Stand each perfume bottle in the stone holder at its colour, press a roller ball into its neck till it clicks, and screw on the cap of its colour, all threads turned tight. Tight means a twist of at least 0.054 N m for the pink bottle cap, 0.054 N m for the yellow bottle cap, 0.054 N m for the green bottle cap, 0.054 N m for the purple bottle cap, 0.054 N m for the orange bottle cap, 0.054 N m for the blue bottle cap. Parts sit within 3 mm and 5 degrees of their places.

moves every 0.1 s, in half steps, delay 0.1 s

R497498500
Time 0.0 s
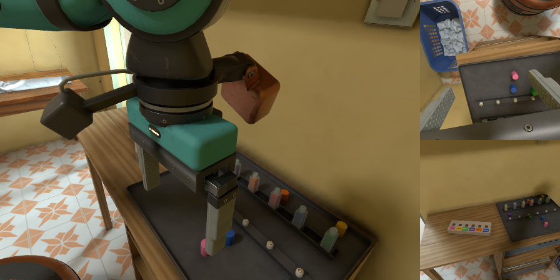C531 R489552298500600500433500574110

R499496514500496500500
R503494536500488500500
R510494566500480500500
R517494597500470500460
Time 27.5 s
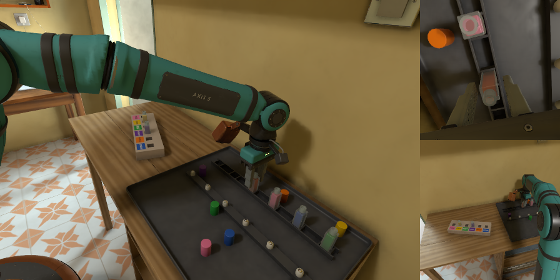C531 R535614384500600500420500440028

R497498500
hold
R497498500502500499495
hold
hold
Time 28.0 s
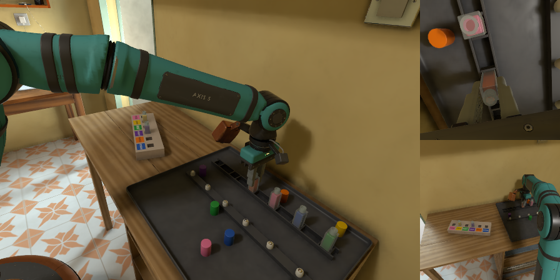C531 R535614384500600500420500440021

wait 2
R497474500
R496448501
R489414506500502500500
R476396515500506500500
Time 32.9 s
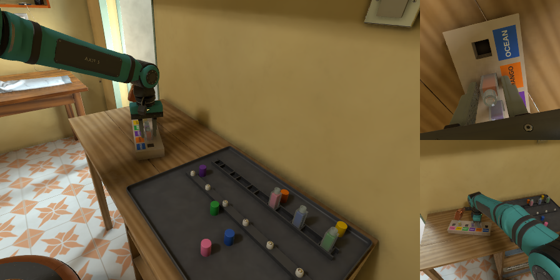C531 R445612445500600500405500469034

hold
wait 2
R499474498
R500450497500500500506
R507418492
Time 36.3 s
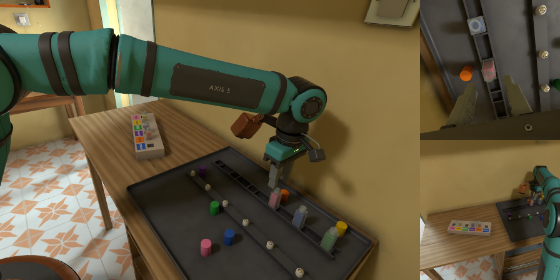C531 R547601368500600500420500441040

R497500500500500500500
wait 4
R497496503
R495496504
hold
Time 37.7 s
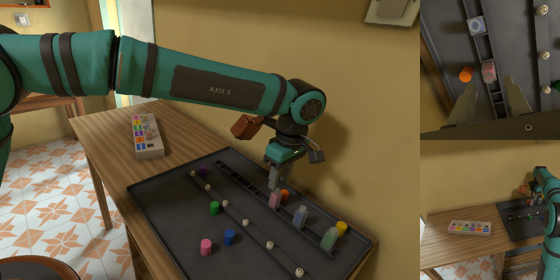C531 R547602369500600500420500441040

R500556500
R500558500
R497548500
R497536500
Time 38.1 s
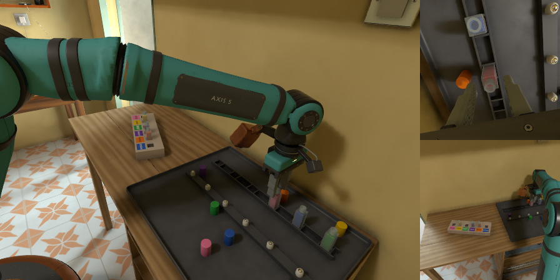C531 R547609369500600500421500439040

R497522500
hold
hold
R497498500500500500478
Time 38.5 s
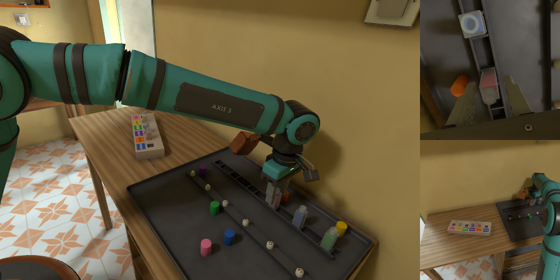C531 R547614369500600500421500439040

hold
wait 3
R498496501500500500495
hold
hold
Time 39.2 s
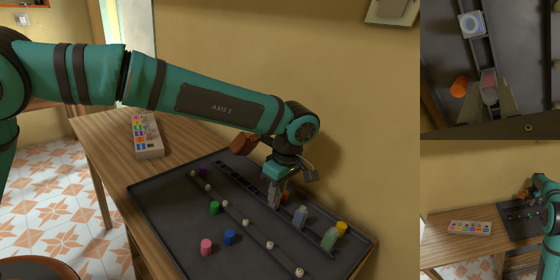C531 R547614368500600500421500439021

hold
R497472500
R496446501
R493410503
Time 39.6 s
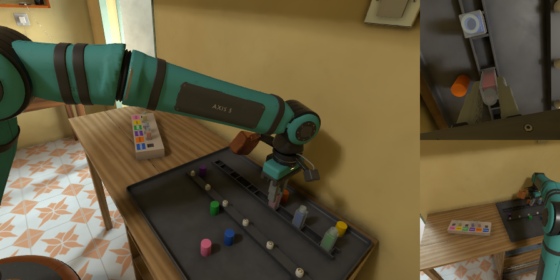C531 R547613369500600500421500439021

R486390511500502500500
R468386534499504498500
R443400559500508500500
R420424583500508500500
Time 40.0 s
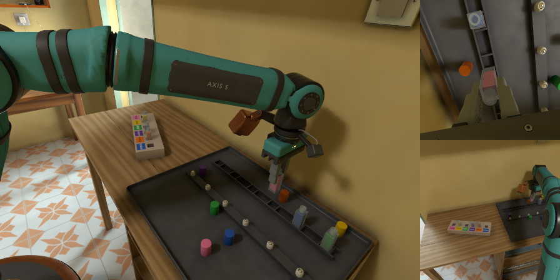C531 R544597371500600500420500440021

R406446597500508500500
R401466603500508500500
R399480607500508500500
R398490609500508500500
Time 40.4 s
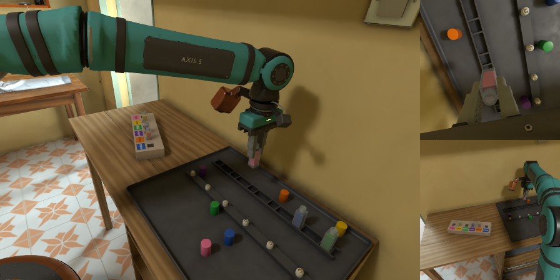C531 R530589386500600499417500444021

R395494608503508500500
R395496608503508500500
R395496608503508500500
R398496609500508500500
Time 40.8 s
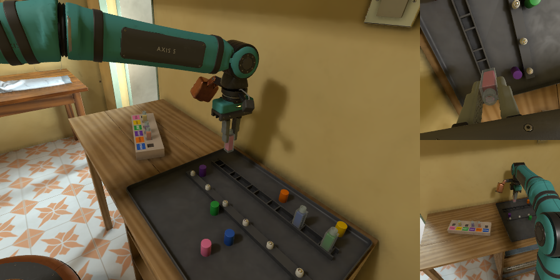C531 R514588404500600500415500448021

R398496609500508500500
R396498610500508500500
R395498608501508502500
R395498608501508502500
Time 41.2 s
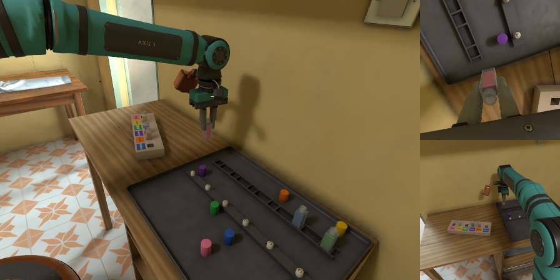C531 R497588421501600499412500452021

R396496607501508502500
R398496609501508502500
R398496609503508500500
R398498609503508500500
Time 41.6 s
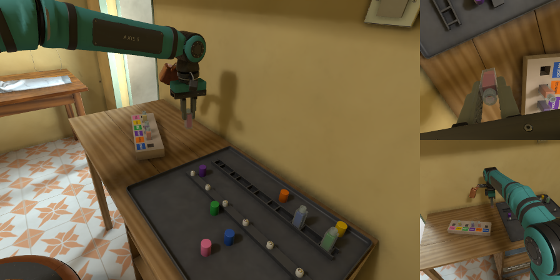C531 R481588439500600499410500456021

R396498607502508499500
R396498607500508500500
R396498607500508500500
R398498609501508502500
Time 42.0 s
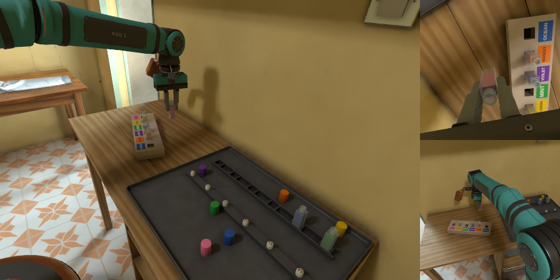C531 R464588456501600499408500460021

R399498607501508502500
R399496607501508502500
R398498606501508502500
R398502606501508502500
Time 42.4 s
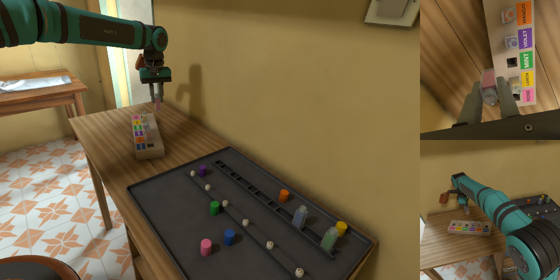C531 R448588473500600499407500464021

R401512603501508502500
R415538589
R435564569502504499500
R460580540
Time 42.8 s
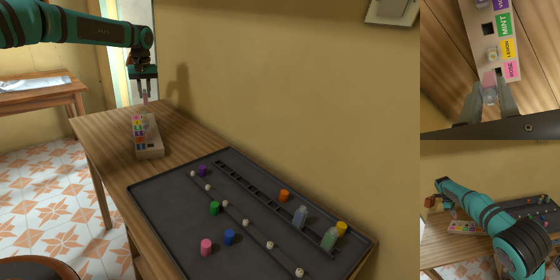C531 R433591490500600499405500468021

R481574518
R493550503501502502500
hold
R499508498
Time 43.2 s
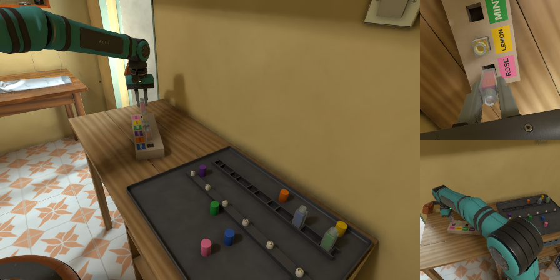C531 R429603493500600500405500469021

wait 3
R500496497
hold
R503496495
hold
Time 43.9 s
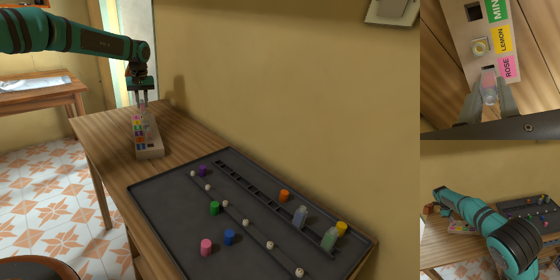C531 R429604493500600500405500470021

hold
hold
hold
R500502497
R500510497
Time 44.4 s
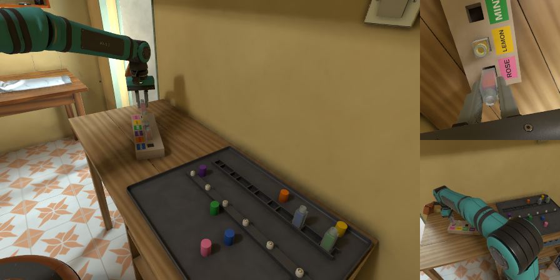C531 R429604493500600500405500470021

R500518497
R500524497
R499528498
R499530498
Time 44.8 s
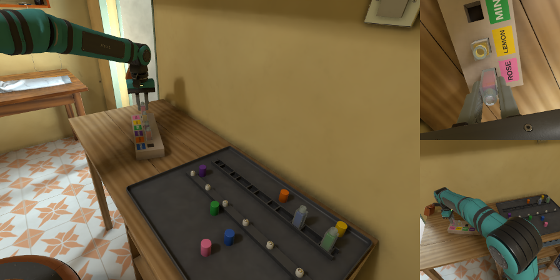C531 R429607493500600500405500470021

R499528498
R500522497
hold
R500504497
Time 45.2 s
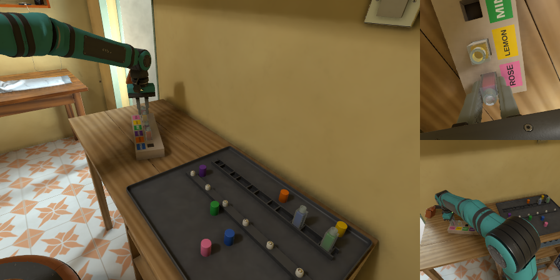C531 R429612493500600500405500470021

hold
hold
R499498498500500500513
hold
hold
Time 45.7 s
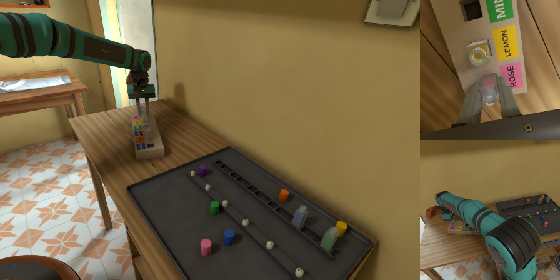C531 R429612493500600500405500470033

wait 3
R500474497
R502448496502500499506
R510416487502498499500
R521400472
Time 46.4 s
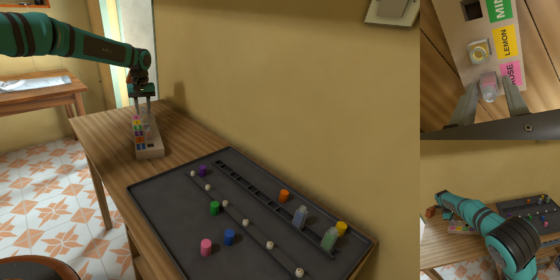C531 R429610493500600500405500470040

R545410448500496500500
R568432422500494500500
R586458402500494500500
R594474393500494500500
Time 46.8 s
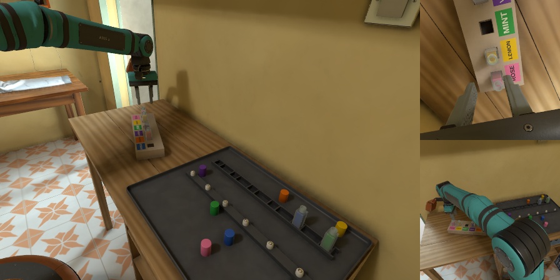C531 R435596487500600500405500468040

R597488391500494500500
R598494389500492500500
R597496388
R597498388499492498500
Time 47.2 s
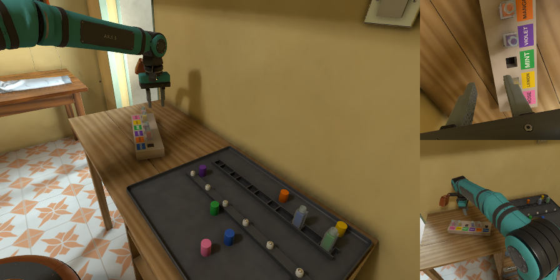C531 R451593470500600501407500464040

R597498388499494498500
R598498389499492498500
R598498389
R597498391499494498500
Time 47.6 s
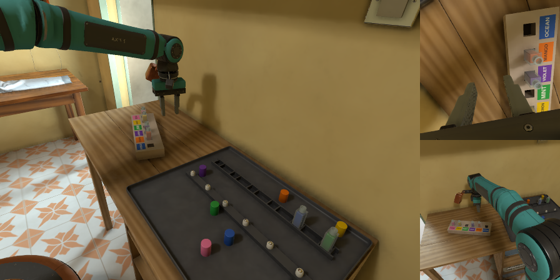C531 R466593453500600501408500460040

R597498391499494498500
R597498391499492498500
R598498389
R598498389500494500500
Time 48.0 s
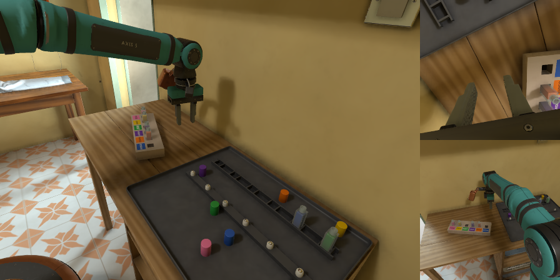C531 R482593435500600501410500457040

R597498388500494500500
R595498389499492498500
R597496391497492500500
R597496391497492500500
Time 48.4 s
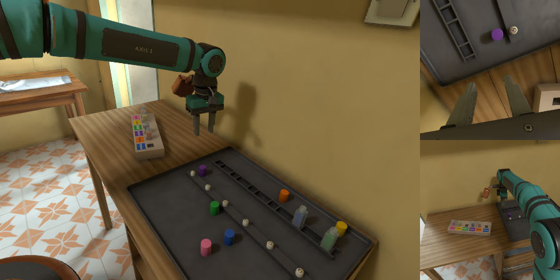C531 R498593418500600501411500454040

R597496391
R597498391499494498500
R595498392499494498500
R595498392499492498500
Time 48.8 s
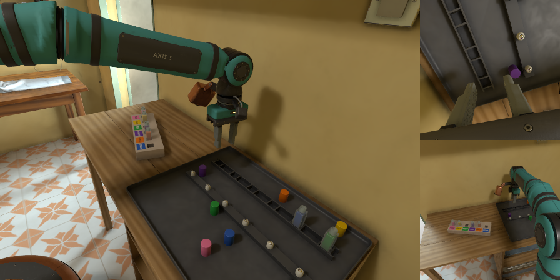C531 R514593401499600500413500450040

R595498392
R595496392499494498500
R595496392499494498500
R595496392499492498500
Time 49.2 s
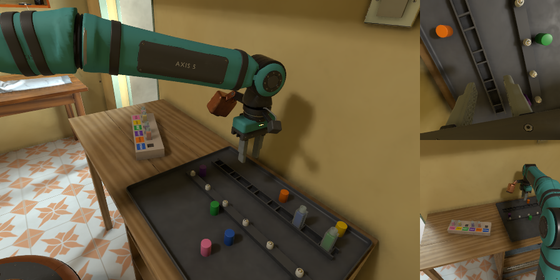C531 R530593383500600500415500447040

R595498392
R595502392500494500500
R592510394500494500500
R584522404499492498500
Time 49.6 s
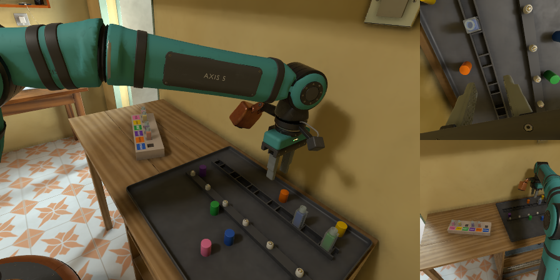C531 R546593366500600500417500444040

R562538427499494498500
R539548453499496498500
R517538476
hold
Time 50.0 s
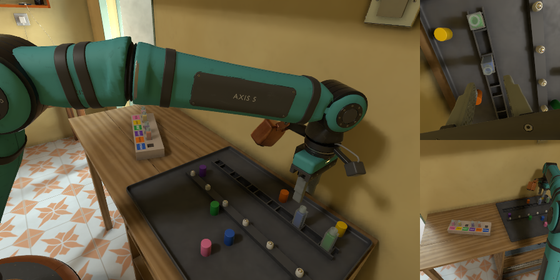C531 R558599353500600500419500441040

hold
hold
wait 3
R495498504
hold
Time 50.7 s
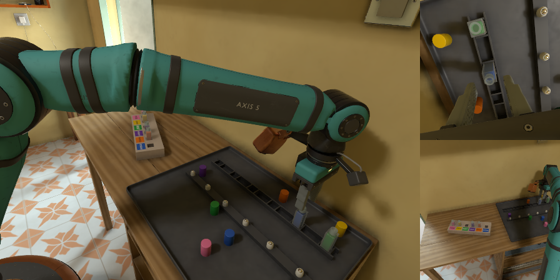C531 R559602352500600500419500441040

hold
hold
hold
R498516501
R498536501
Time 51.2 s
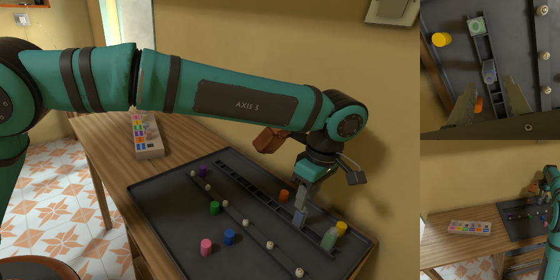C531 R559602352500600500419500441040

R498554501
R498558501
R497550500
R497538500
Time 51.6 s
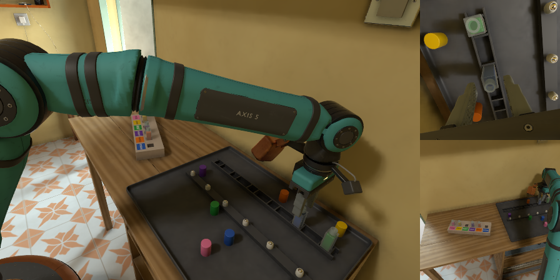C531 R559609353500600500419500441040

R497522500
hold
hold
R497496500500498500478
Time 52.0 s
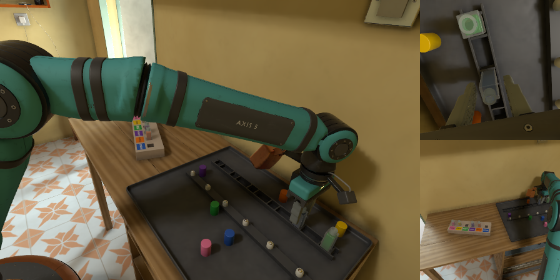C531 R559614353500600500419500441040

hold
hold
hold
hold
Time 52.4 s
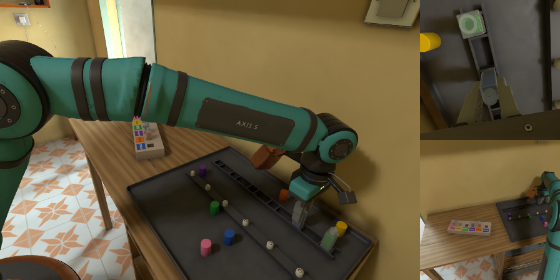C531 R559614352500600500420500440021

R498496501500500500495
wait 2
R497472500
R496446501
R489412506499502498500
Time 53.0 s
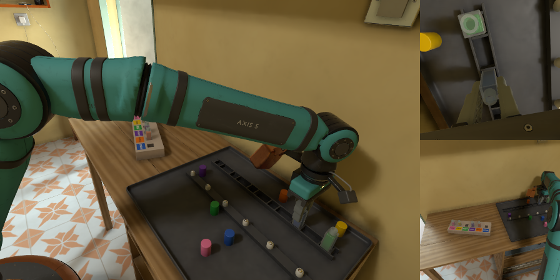C531 R559613353500600500420500440021

R477394516500504500500
R446404538500506500500
R415430561500508500500
R391460578500510500500
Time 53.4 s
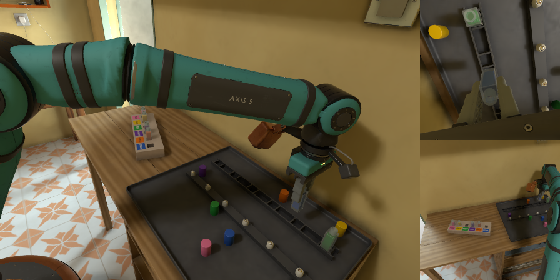C531 R554598356500600500419500442021

R380478587500510500500
R377490590500510500500
R375496591500510500500
R375496591502510499500
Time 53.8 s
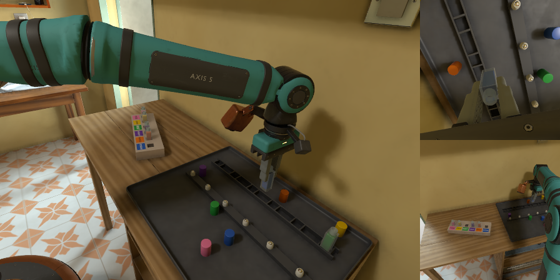C531 R536595369500600499416500446021

R375496591503510500500
R375496591501510502500
R375498591501510502500
R375498591501508502500
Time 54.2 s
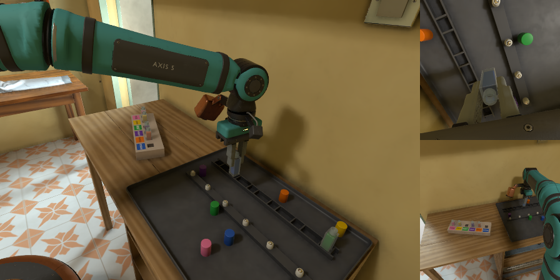C531 R516595384500600500413500451021

R375496591501508502500
R375496591501510502500
R375496591500510500500
R375496591500510500500
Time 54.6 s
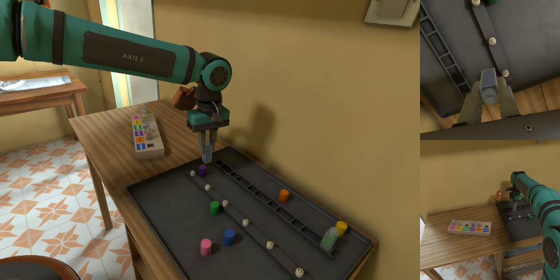C531 R496595398500600500410500456021

R375496591502508499500
R377496592503510500500
R375498591501510502500
R378498591501510502500
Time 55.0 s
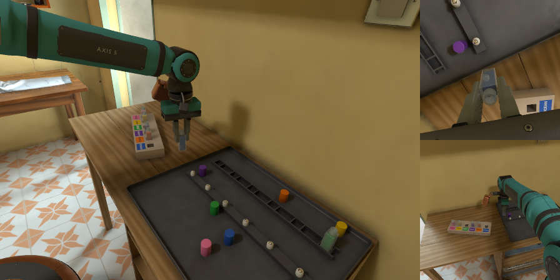C531 R477595413501600500408500461021

R377502590501510502500
R383508587501508502500
R389520579501508502500
R415538561501508502500
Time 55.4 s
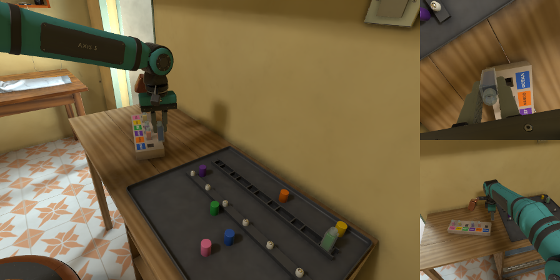C531 R457596427500600499406500466021

R445550540
R472542520
R489524509502502499500
hold
